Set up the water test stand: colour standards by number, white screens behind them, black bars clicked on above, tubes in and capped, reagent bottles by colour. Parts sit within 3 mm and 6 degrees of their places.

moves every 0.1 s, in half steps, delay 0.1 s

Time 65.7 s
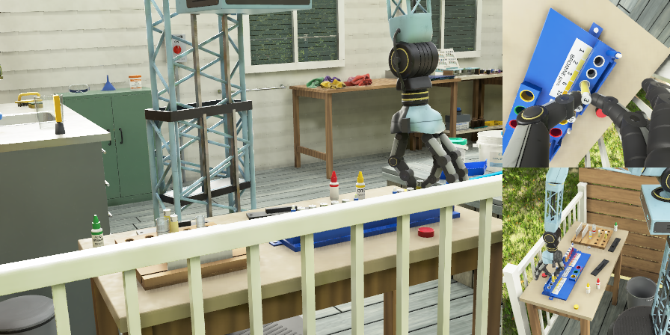C512 R594584580505600495577493437010t500482675i530594676m500515678r470595676e573401602

hold
hold
hold
R500502500502500501500t500505498m500493497
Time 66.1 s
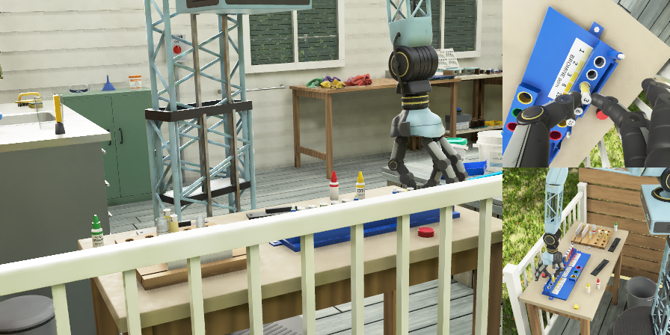C512 R594585580505600495577493437010t500482675i530594676m500515678r470595676e574403601

R500506500t500501500m500499500
R500508500t500499500m500501500
hold
Rt500499500m500500499
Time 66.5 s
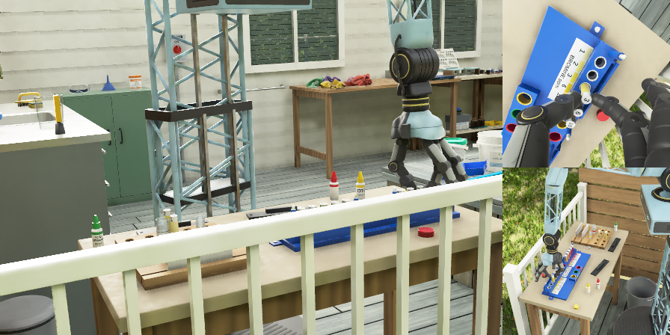C512 R594587580505600496577494437013t500481676i530594676m500517679r470595676e574404601

R500494500t500498500m500501500
R500478500t500495500i500502499m500505500r500502499
R496456500t500493500i500515492m500507500r500515492
R478432498t500495500i500520489m500505500r500519489
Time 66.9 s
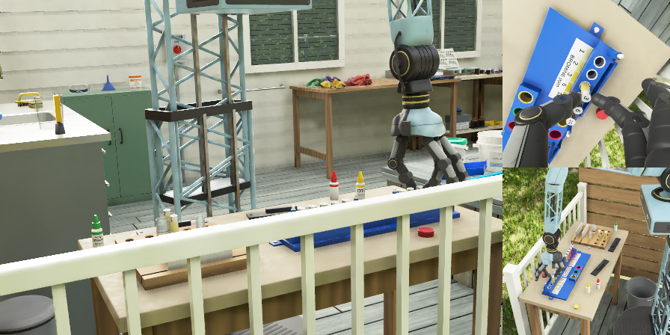C512 R594584580505600496578494437019t500478676i530595676m500519678r470596676e574403601

R454416495t500498500i500520488r500522486
R422424489500500500500i500516488r500516489
R392446484500500500500i500511491r500511492
R374472483i500507494
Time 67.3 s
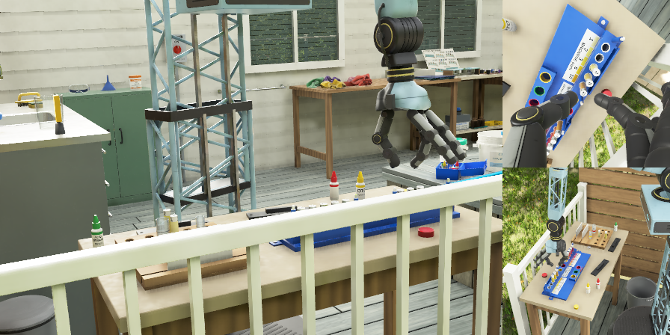C512 R582568579505600495578493437026t500474676i530618662m500523678r470621660e566388600

R370488482i500504497r500503497
R369498484501500498500r500502498
R367502483i500501499e379498429
R367506483e378502435
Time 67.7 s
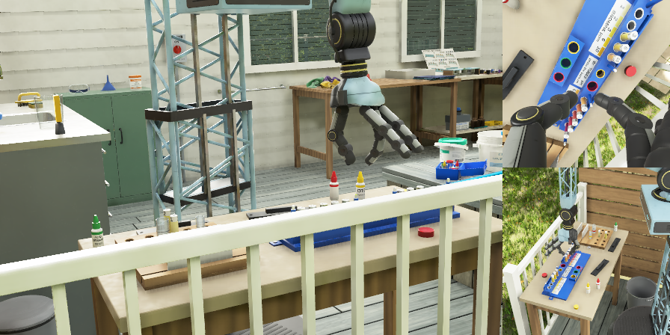C512 R555566575506600495578492438026t500474676i530624657m500523678r470624657e545382587

R368506481e378506445
R370506482500500500500
R370506482
R367506486498500499500
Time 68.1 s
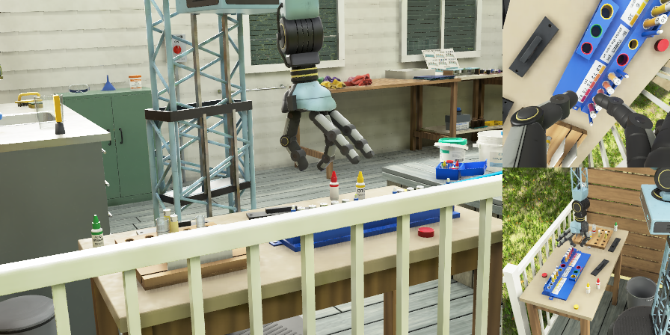C512 R528567571506600495578492438026t500474676i530624657m500523678r470624657e519383576

R369506484
R369506484
R370506482
R370506482
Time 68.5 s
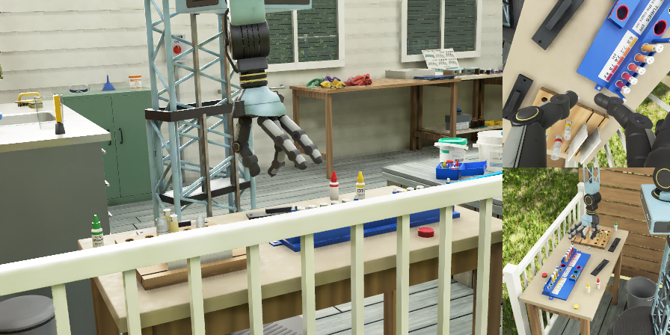C512 R500569568507600494578491438026t500474676i530624657m500523678r470624657e492384570

R369506484
R369506484499502497500
R370508482
R370518482
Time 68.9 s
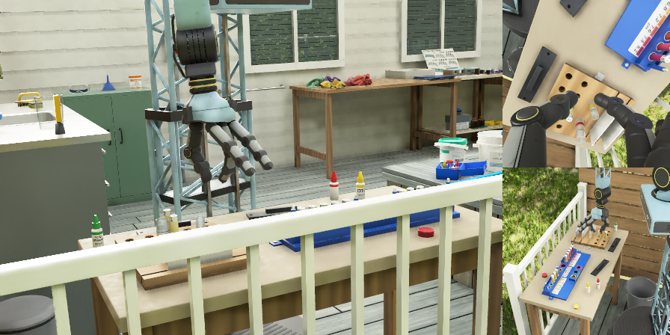C512 R473570564508600494577490437026t500474676i530624657m500523678r470624657e465385571

R379532483
R409556488
R440570493
R473568497
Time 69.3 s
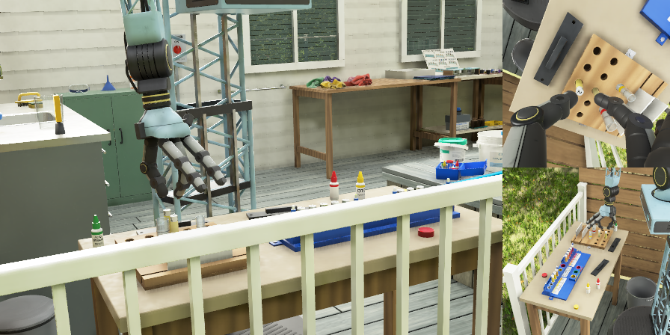C512 R451579561509599494577490437026t500474676i530624657m500523678r470624657e440393576

R492550497
R500526500
R502508501
hold
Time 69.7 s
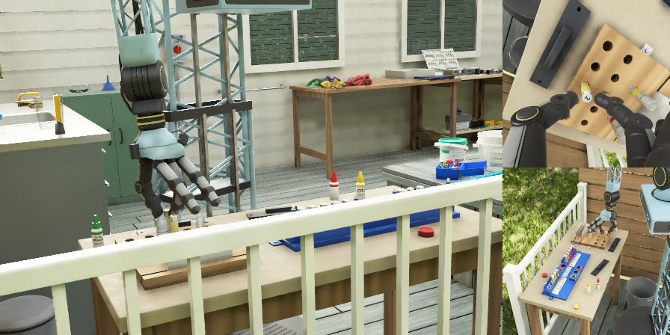C512 R448587561508599494577490437026t500474676i530624657m500523678r470624657e437403574

hold
hold
hold
R503502499t500504500m500496500
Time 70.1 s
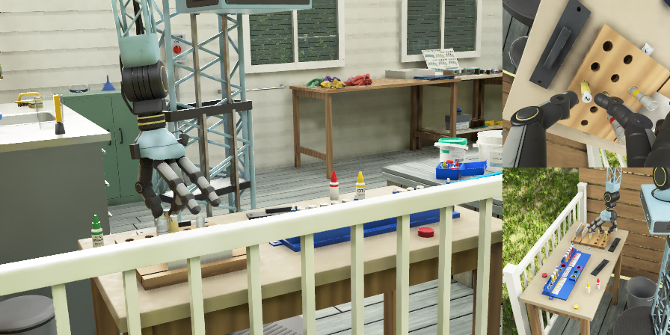C512 R449587561508599494577490437026t500474676i530624657m500523678r470624657e437403574

R503506499t500505500m500495500
Rt500505500m500495500
Rt500505500m500494500
Rt500505500m500495500
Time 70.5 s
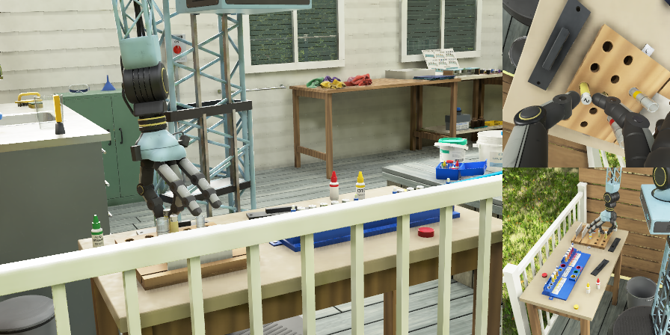C512 R449588561508599494577490437016t500479676i530624657m500518678r470624657e438404573

R500494500t500505500m500494500
R502474501t500502499m500496498
R509452501t500505498i500497503m500491496r500496504
R539442505t500508496i500494505m500486493r500493506
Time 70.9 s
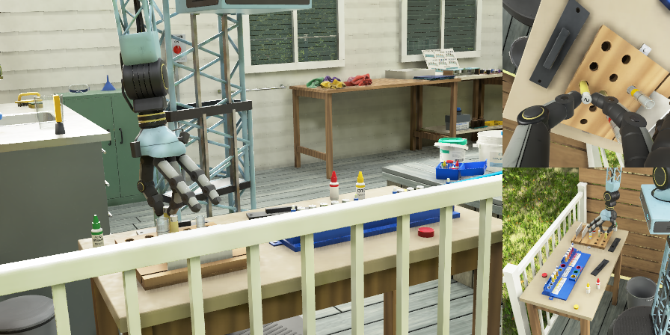C512 R449585561508599494577490437012t500481676i530624657m500516679r470624657e438402574

R574446511t500509496i500493506m500486494r500493506
R610462517t500510496i500492506m500485494r500492506
R629476519i500492506r500492506
R637484522i500492506r500492506
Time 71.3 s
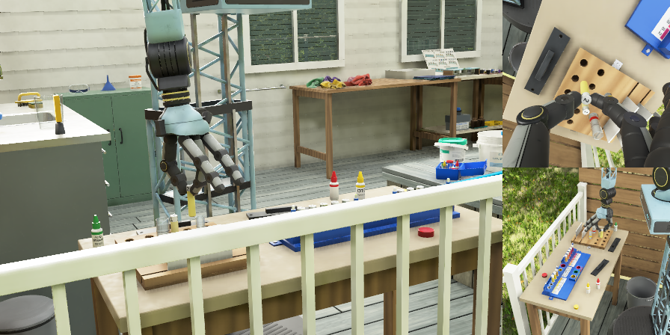C512 R466575563508599493577490437010t500482676i530616663m500515678r470616664e450391572

R635486521i500492505r500492505e627486482
R635484521i500492505r500492505
R635484521i500492505r500493504
R638486520500498500500i500492505r500492504
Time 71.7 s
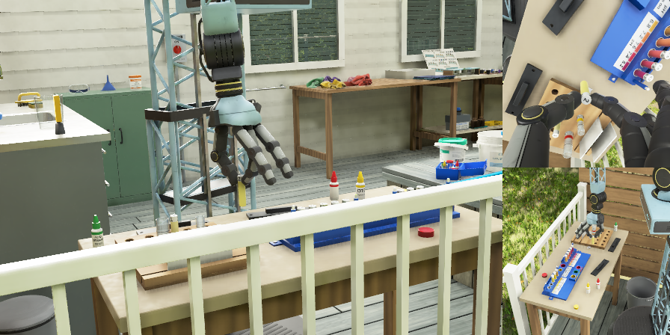C512 R494572568508599494577490437010t500482676i530607670m500515678r470606671e478388569

R638486520i500492504
R635486521i500493504r500494503
R635484521i500494503r500494503
R635484521
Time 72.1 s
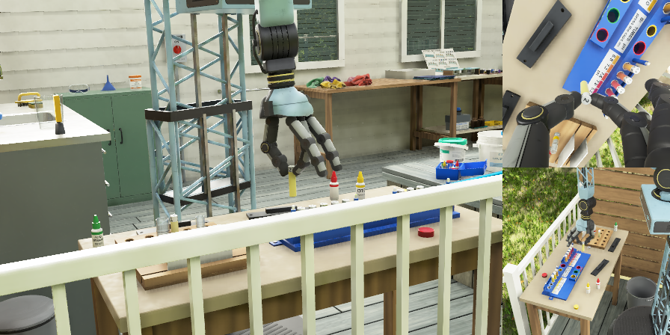C512 R523569572508599494578490438010t500482676i530598675m500515678r470599675e506385571

R637486519
R637486519
R637486519
R637484519498500499500
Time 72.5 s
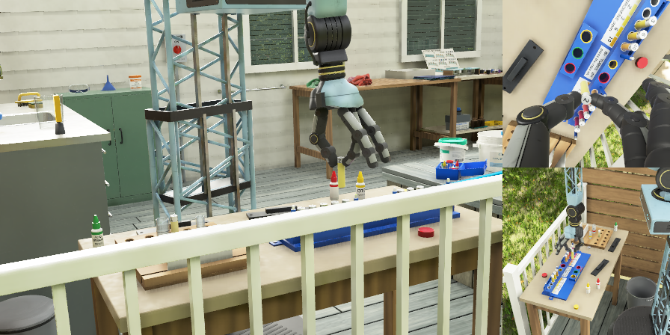C512 R551566576508600494577490438010t500482676i530595676m500515678r470595676e533382581

R635484521
R635486521
R634488520
R628496518
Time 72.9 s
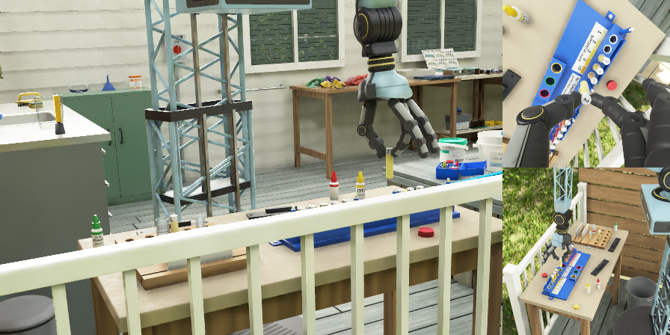C512 R580563580508599493577489438010t500482676i530595676m500515678r470595676e556380596

R613510516
R577540513
R540564504
R510572499
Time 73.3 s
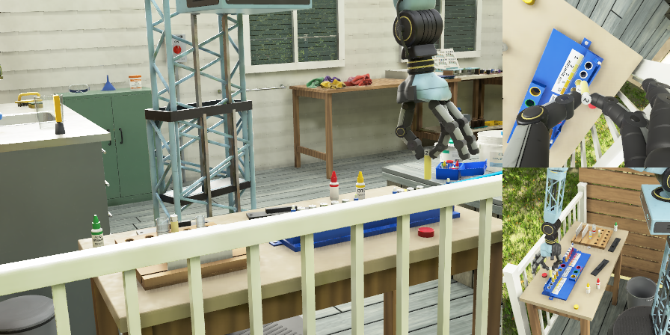C512 R600568584508599494577490438010t500482676i530595676m500515678r470595676e573385609

R501560498
R497536501
hold
hold
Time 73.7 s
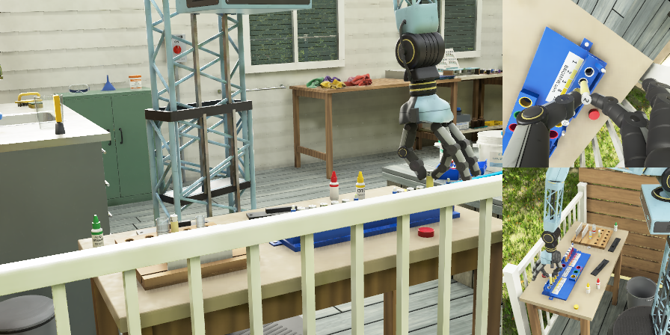C512 R601579584508599494578490438010t500482676i530595676m500515678r470595676e576397606

R498498499
hold
hold
R498504499
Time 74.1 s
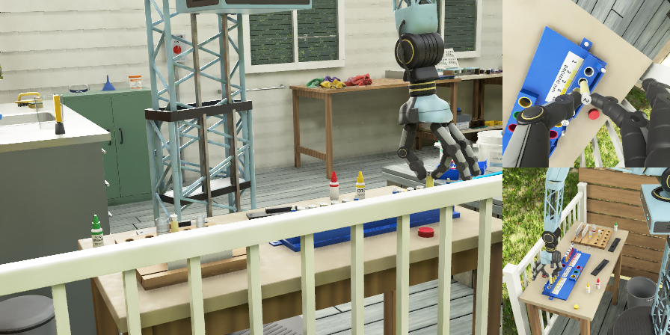C512 R601578583508599493577489438010t500482676i530595676m500515678r470595676e576397606

R498510499502500501500
R498518499
R500524500
R499528502
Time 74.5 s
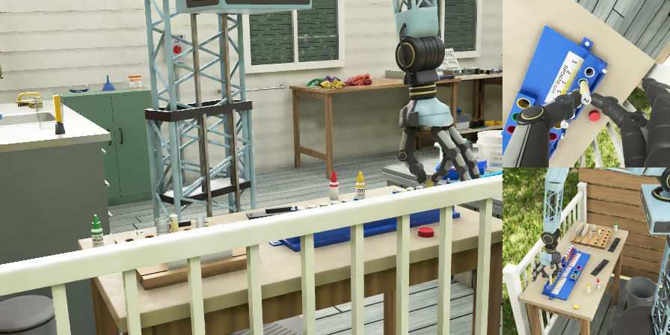C512 R600581583508600494578490438010t500482676i530595676m500515678r470595676e576399605

R500526500
R500516500
hold
hold
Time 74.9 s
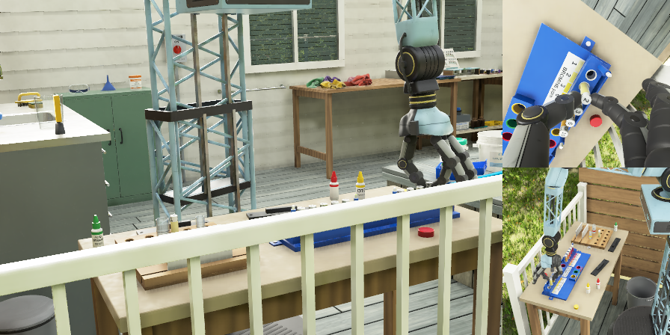C512 R601586583508600494578490438010t500482676i530595676m500515678r470595676e577404604

hold
R500502500t500507497m500490496
R501506498t500503499m500496499
R500508500t500499500m500501500
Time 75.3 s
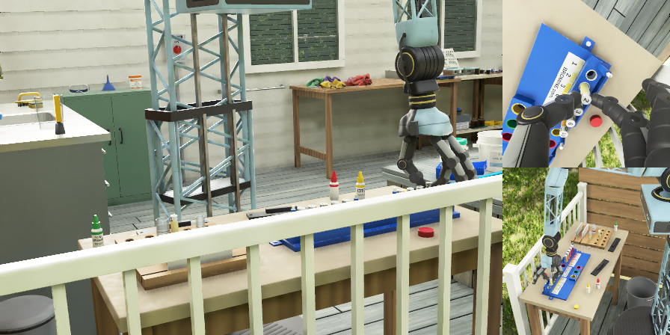C512 R600586583508600494578490438010t500482676i530595676m500515678r470595676e577404604

hold
Rt500499500
R498494499t500499500m500500499
R498476499t500497500m500503500
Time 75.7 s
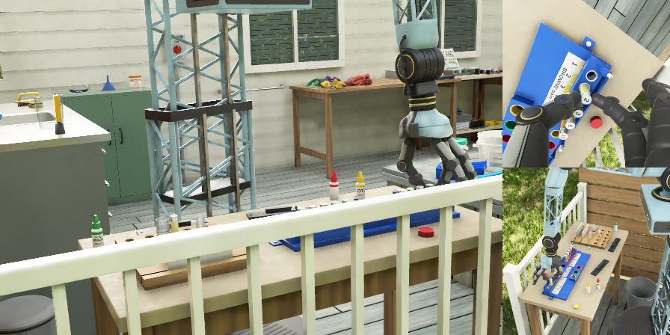C512 R600587583508600494578490438014t500480676i530595676m500517678r470595676e577405604

R494456499t500493500i500510495m500507500r500510495
R473438495t500494500i500517491r500517491
R442434487500502500500t500497500i500517490m500504500r500521487
R406450477i500515490r500519487
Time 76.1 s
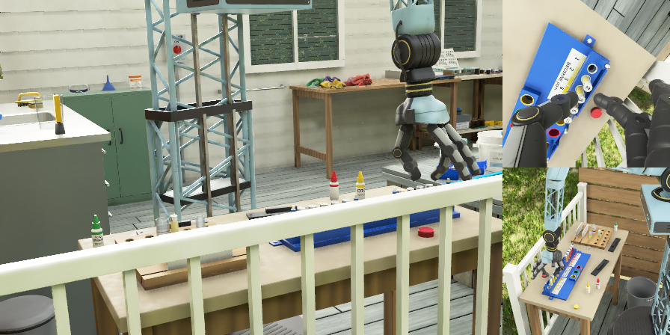C512 R597577583508599494577490438025t500475676i530607670m500523678r470607671e574397604

R380472472502502501500i500512491
R368492470i500511491r500508493
R366500468502504501500r500504496
R365504470i500504496r500503497
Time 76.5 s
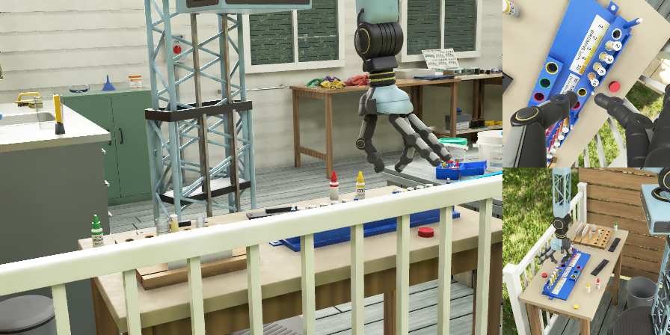C512 R572572577508600494577490436026t500474676i530621660m500523678r470621660e557388593

R365504470502504501500i500502498e386502433
R366506468e383504439
R366506468502504501500r500505496e380504446
R365504470e379504455
